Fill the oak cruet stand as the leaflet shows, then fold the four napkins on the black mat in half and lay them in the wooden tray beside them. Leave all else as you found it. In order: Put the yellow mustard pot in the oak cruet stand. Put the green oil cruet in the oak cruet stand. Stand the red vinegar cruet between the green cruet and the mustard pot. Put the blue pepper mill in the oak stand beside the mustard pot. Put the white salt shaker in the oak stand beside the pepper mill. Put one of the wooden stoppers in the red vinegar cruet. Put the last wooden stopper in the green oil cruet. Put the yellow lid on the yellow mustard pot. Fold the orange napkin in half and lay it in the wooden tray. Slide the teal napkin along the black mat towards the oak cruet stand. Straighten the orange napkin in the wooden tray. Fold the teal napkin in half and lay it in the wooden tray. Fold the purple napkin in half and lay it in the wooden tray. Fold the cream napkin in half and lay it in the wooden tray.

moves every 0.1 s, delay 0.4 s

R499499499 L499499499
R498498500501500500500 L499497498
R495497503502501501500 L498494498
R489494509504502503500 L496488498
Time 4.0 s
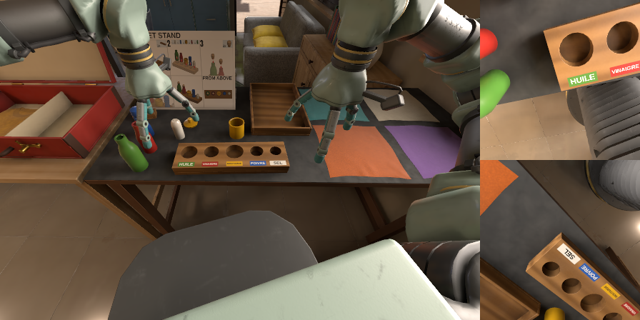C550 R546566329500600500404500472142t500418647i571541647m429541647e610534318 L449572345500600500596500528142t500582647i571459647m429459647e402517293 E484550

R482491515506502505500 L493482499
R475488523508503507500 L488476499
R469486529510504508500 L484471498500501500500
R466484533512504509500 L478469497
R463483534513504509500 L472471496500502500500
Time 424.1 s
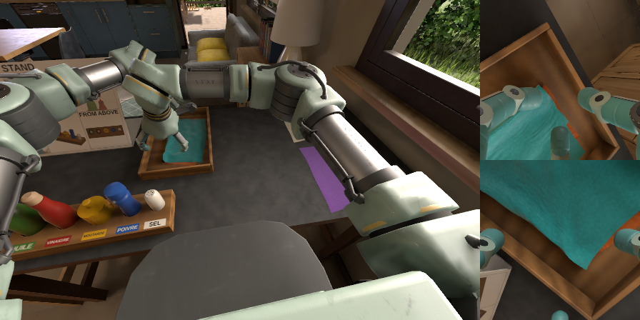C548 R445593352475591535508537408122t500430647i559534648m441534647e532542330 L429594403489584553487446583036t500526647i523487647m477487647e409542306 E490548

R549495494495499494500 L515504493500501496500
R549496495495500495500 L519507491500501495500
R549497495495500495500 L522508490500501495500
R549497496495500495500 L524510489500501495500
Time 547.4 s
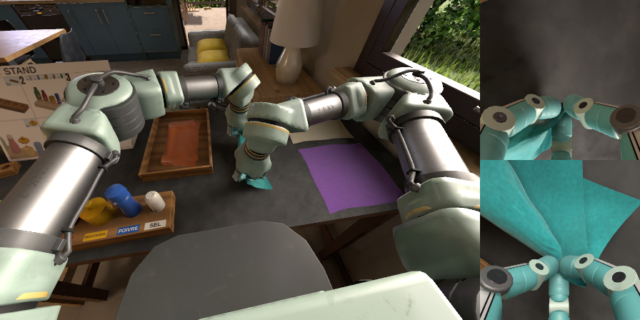C548 R503603331487596526514528405002t500490647i508503646m492504646e578542332 L497603381497593537476463590004t500512647i508496645m492497646e443539316 E490548

R505477501e508484495 L502476502502501496500
R504476501499500501500 L502476502502501496500
R504476502 L501476503502502496500
R503475503 L500475504502502496500
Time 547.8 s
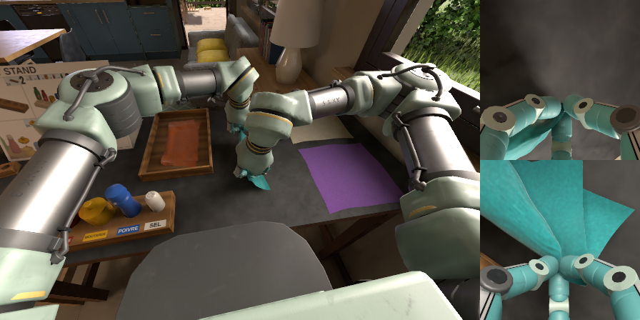C548 R504598331487596525514527405002t500490647i508503646m492504646e580539331 L498597382500592538476463590004t500512647i508496645m492497646e442537316 E490548

R501475504499500501500 L498475506502501496500
R499474506 L495474507502501495500
R497474508499500501500 L493474509503501495500
R495473509499500501500 L492473510504501495500
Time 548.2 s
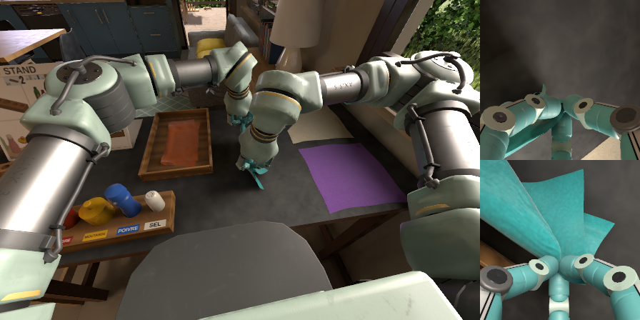C548 R506590332486596524514526405002t500490647i508503646m492504646e583534330 L499590383505591540476462589004t500512647i508496645m492497646e440534315 E490548

R494473509499500501500 L491474510504501495500
R493473509499500501500 L491474510504501495500
R494475509499500501500 L491476510503501495500
R494477508499500501500 L492478508503501495500
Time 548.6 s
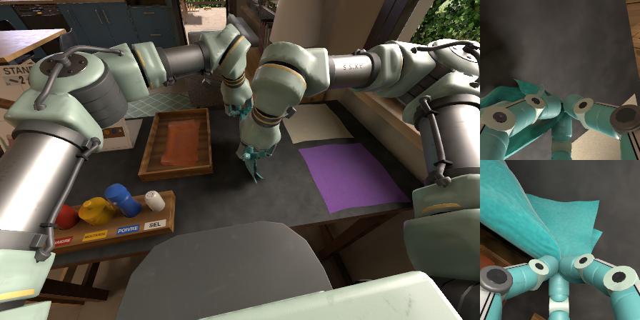C548 R505582335485596523514525404002t500490647i508503646m492504646e583530328 L497582386510590543475461588004t500512647i508496645m492497646e438531315 E490548

R496482506 L494482506
R497487503500500501500 L495487504502500498500
R498493501 L497492502
hold
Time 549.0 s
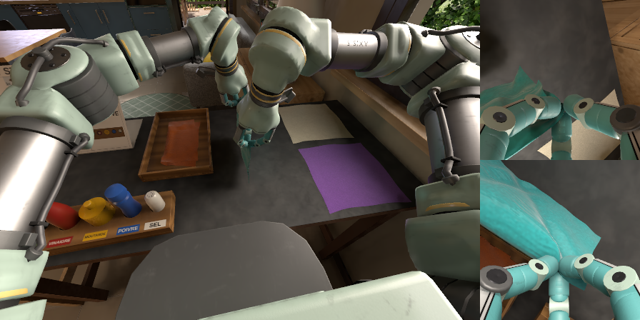C548 R504575338483596522514524404002t500490647i508503646m492504646e583526328 L495574390515588546473459587004t500512647i508496645m492497646e435529314 E490548

hold
hold
hold
hold
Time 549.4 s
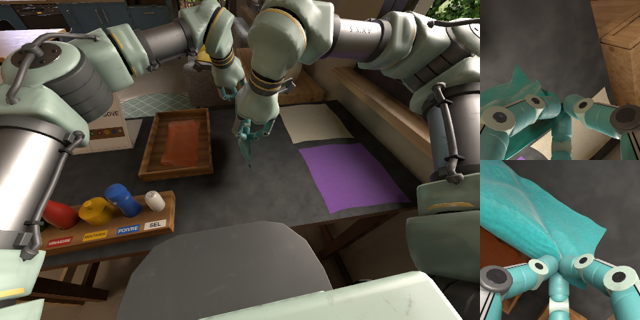C548 R503572339483596521513524404003t500489647i508503646m492504646e582524327 L494571391517587547473458587004t500512647i508496645m492497646e434528314 E490548

hold
hold
hold
hold
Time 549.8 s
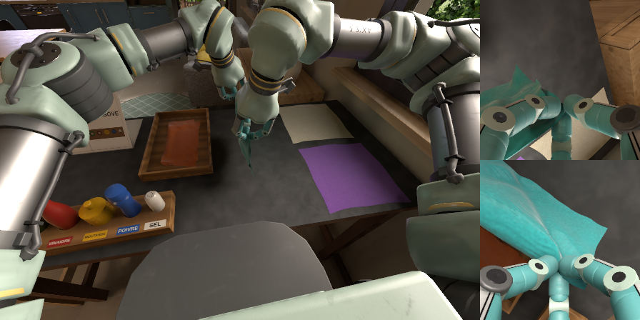C548 R503572339483596522513524404003t500489647i508503646m492504646e582524327 L494571391517586547473458586004t500512647i508496645m492497646e434528314 E490548

hold
hold
hold
hold
hold
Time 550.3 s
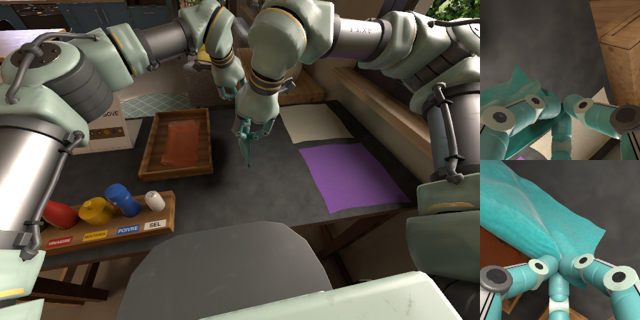C548 R503572339483596522513524404002t500489647i508503646m492504646e582524327 L494571391517586547473458586004t500512647i508496645m492497646e434528314 E490548

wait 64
R498498499 L498498499
R497498500 L498498500
R496498502 L496498502501500501500
R494498504 L494498504
R492497506501500501500 L492498507501500502500
R490497508 L490497509502499503500
R488497510502500501500 L488497511502499504500
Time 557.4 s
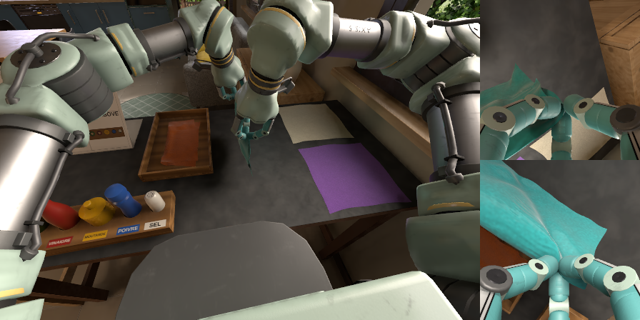C548 R502572340483596521513524404002t500489647i508503646m492504646e582524328 L493571392516586547473458586004t500512647i508496645m492497646e434528314 E490548

R487497512502500501500 L487496512502499504500
R486497513502500501500 L486496513502499504500
R486496513502500501500 L486496513503499504500
R486496513502500502500 L486496513503499504500
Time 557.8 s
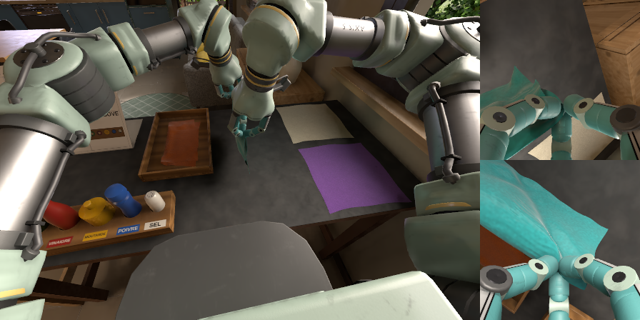C548 R500571342482596522513525404003t500489647i508503646m492504646e580524328 L491571395514586549474456586004t500512647i508496645m492497646e435528314 E490548

R486496513502500502500 L486496513503499504500
R486497513502501502500 L486496513502500505500
R486497512502501501500 L486497513502500505500
R486497511502501501500 L486497512502500505500
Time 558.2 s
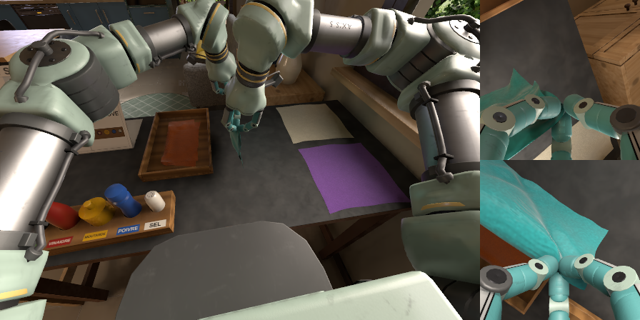C548 R495570347480595524513527405003t500489647i508503646m492504646e576524329 L486570399509585551475452584004t500512647i508496645m492497646e438527314 E490548

R486497511502500502500 L486497511503499504500
R487498510502500502500 L486498510503499504500
R487499510502500502500 L487499510502499504500
R488499509501500502500 L488500509502500505500
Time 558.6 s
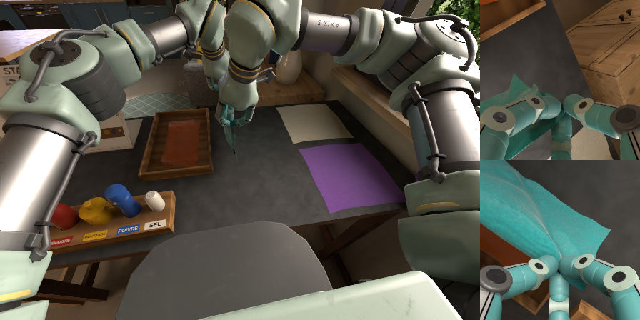C548 R491570352479594526512529405003t500489647i508503646m492504646e572524330 L482569404505585553478449583004t500512647i508496645m492497646e441528314 E490548

R489500509501500503500 L489500508502500504500
R489500508501500503500 L489500507502500504500
R489500507501501503500 L489500507502500504500
R489500506501501503500 L489500507501500504500
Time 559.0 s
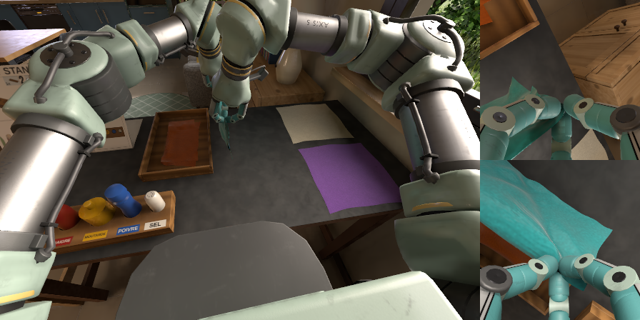C548 R487570355477593528511531405003t500489647i508503646m492504646e569525331 L478569408500584555479447582004t500512647i508496645m492497646e443528314 E490548

R490500506 L490500506501499504500
R492500505501500502500 L492500504501499503500
R494500504501500502500 L493500503501500503500
R495499502 L494500501501500502500
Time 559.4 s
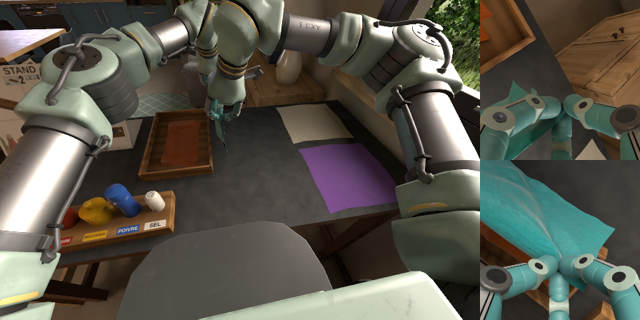C548 R483570358474592529509532406003t500489647i508503646m492503646e567527332 L474570411497583556482444581004t500512647i508496645m492497646e446529315 E490548

R496499501 L496499500
L497499499
hold
hold
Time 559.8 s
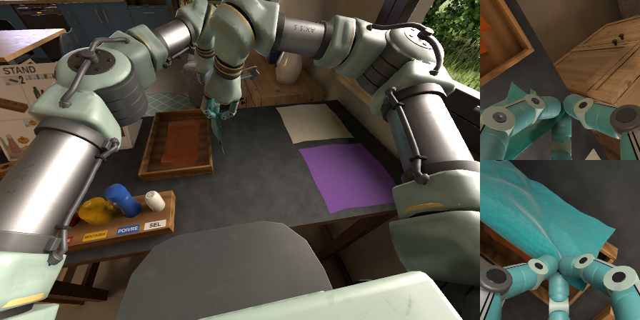C548 R481570360472591529508533406003t500489647i508503646m492503646e566528333 L472570413494582557484443581004t500512647i508496646m492497646e449530315 E490548

hold
hold
hold
hold
